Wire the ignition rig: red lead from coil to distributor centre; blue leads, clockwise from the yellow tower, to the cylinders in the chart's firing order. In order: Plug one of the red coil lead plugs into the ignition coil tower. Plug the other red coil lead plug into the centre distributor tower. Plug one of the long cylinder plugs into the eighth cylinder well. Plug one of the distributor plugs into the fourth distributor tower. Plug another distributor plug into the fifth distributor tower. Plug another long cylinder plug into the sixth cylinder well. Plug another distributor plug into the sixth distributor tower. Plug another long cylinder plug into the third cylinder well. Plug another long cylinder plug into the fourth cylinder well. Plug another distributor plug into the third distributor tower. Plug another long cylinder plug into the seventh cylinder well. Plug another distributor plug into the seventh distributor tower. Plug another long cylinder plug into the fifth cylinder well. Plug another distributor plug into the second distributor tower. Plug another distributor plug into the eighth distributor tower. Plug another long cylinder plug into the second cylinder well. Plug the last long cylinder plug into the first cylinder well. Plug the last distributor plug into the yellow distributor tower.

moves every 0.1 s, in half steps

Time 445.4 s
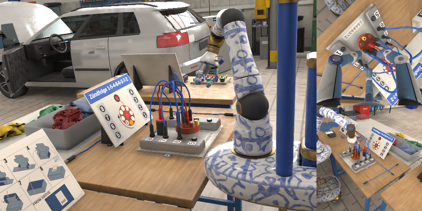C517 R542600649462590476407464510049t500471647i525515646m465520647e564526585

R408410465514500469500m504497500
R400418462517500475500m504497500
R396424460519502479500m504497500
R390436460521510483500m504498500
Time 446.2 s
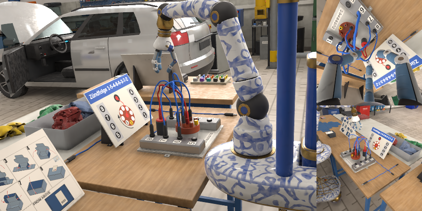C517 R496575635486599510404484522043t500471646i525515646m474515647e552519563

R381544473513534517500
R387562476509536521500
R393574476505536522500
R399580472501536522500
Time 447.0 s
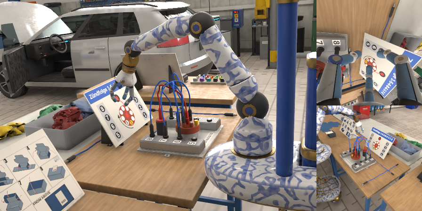C517 R445605621468592525439460568043t500471647i525515646m475515647e532526562

R394566464483540513500
R391566472483542513500
R387570480483542515500
R390574490487538521500
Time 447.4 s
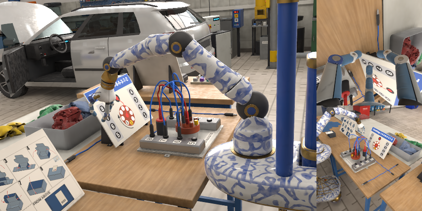C517 R420619615467591523467466588043t500471647i525515646m475515647e513541563

R392578494490532528500
R394578496496528536500
R396578498498524540500
R400580501500518540500
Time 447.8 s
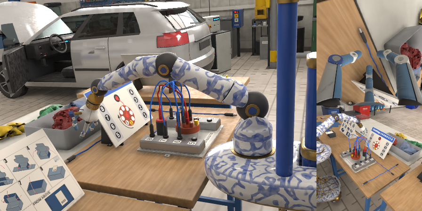C517 R396635613450582528494464593043t500471647i525515646m475515647e499558562

R408580505500514538500
R424576506500510530500
R443566509499506520500
R467548510
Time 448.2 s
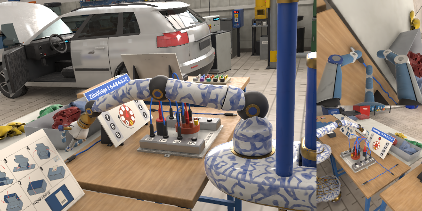C517 R381649614439573531506465594043t500471647i525515646m475515647e491579563

R485532511
R496516508
R500508504500500502500
hold
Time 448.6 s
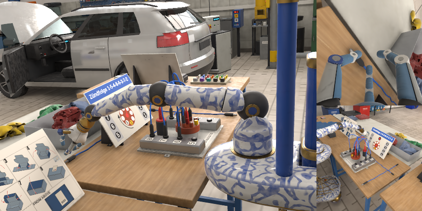C517 R379652615438572531507465594043t500471647i525515646m475515647e490586564

hold
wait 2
R500498504t500505500i496497500m505497500
R498498508500502498500t500511500i491494500m510494500
R500502508t500512500i490494500m511494500
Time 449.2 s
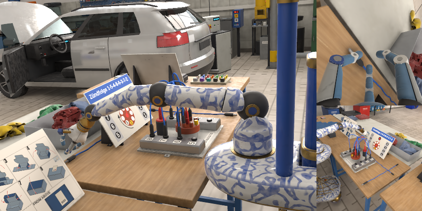C517 R379652616438572532507465593035t500475647i522513647m478513647e490587565

R500508502t500511500i490494500m509495500
R500510500t500506498i491495497m509495496
R500512500t500501500i499499500m502499500
R502510500t500503499i496498498m504497498
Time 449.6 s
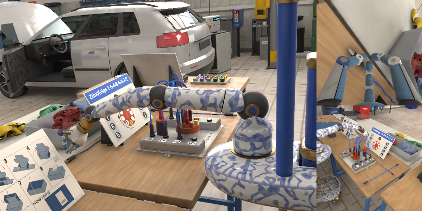C517 R379654616439572532507465593013t500485646i512507646m488507645e490589565

R502510500t500511495i488493493m513493493
R500510500t500501500i498499500m502499500
R500512500498500498500t500506497i491495495m509495495
R500512500t500495503i505504504m494504504
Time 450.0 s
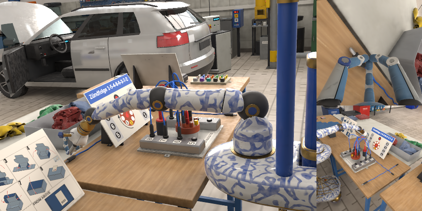C517 R379657616439573531507465594002t500490644i508504644m493504644e490591566

R500510500500500500500
R500510500
R500510500
R500510500
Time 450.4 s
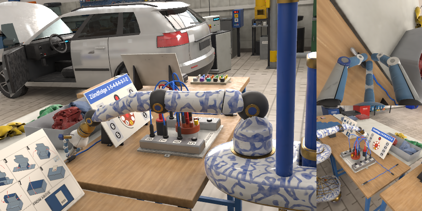C517 R379659616439573531507465594011t500486646i512507646m488507647e490593566

R500508500
R500508500
R502510500
R500500500t500498501
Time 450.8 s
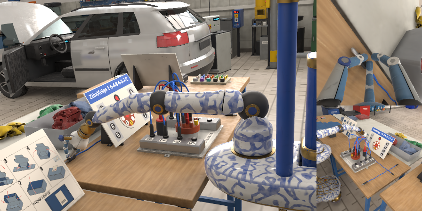C517 R379660616439573531507465594011t500488646i512507647m489508647e490594566

Rm499499500
Rt500497501
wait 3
Rt500498501
R500502500
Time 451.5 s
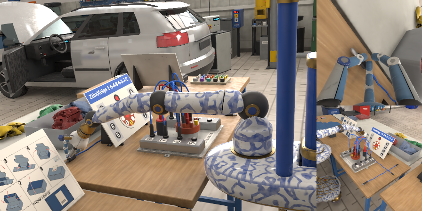C517 R379660616439573531507465594012t500486646i512507647m488507647e490595566

R500504500
R500506498
R500504494
R499504486
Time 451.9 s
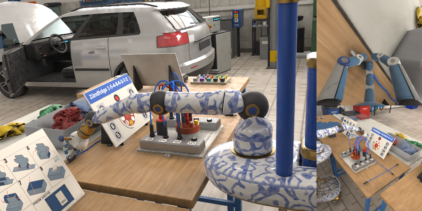C517 R379661615439573531507465594012t500486647i512507647m489508646e490594566

R497502478m498500501
R500502470500498500500m497499501
R504502462500496500500
R510504457500494500500t500501500
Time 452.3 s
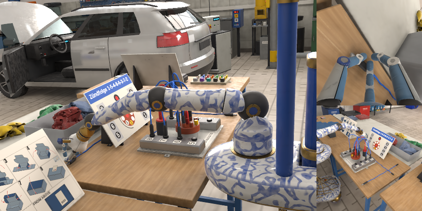C517 R379661608438573530505465594013t500485647i512507647m489508646e489590562

R516504455500490500500m496498501
R522502455498486500500m496497501
R526502457498484500500m495497501
R530504460500484498500
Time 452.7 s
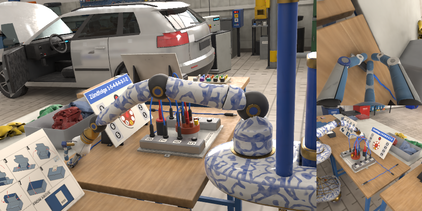C517 R384661599435572524495465594012t500486647i512507647m490508646e491577559

R534504462500482498500m494496501
R536504464498480498500
R538504468498480500500m493496502
R540504468498480500500
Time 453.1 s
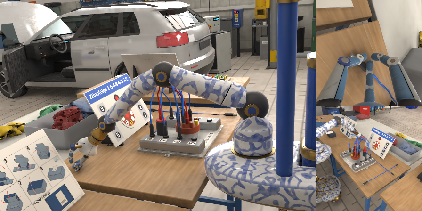C517 R392661590432572515482464592011t500486647i512507647m490508646e496567564

R542504470498478498500m492496502
R542506472498478498500
R542506472498478498500m491496502
R544504472498480498500
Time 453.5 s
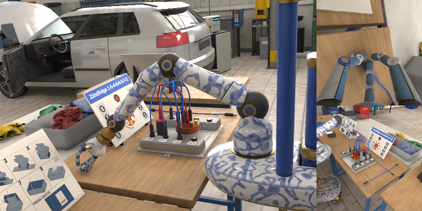C517 R399661585431572506469464588011t500486647i512507647m490508646e502561573

R543504474496480500500m490496502
R543506476496480500500
R545506478498482498500m490496502
R545506476498482498500
